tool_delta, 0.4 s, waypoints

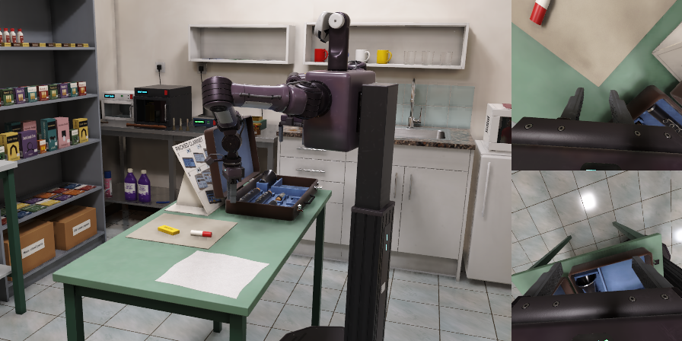R 183 439 2474, 0 100 0, 87 0 -50, 110. L -79 546 1854, 0 100 0, -27 0 96, 40. Base. Camera 650, 0 23 97, 100 -2 0

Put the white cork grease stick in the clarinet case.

R499500499500500500500 L628395509500500554500 B500500500
